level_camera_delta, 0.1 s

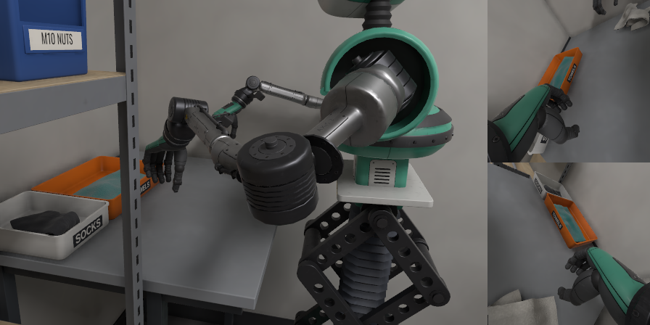R -55 333 1351, -2 100 -2, -91 -3 -42, 40, tips 15 19 124, 21 74 125, 4 75 125, -12 75 122, -27 77 109. L -155 322 873, -5 100 5, 54 7 -84, 40, tips 15 -19 124, 21 -74 125, 4 -75 125, -13 -75 122, -28 -77 109. Base. Camera 470, 2 29 96, 100 -5 0

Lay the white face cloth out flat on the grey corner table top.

R502502503500513500501t500500500i500500500m500500500r500500500l500500500 L500499500500500500501t500501500m500500500l500500500 B500500500
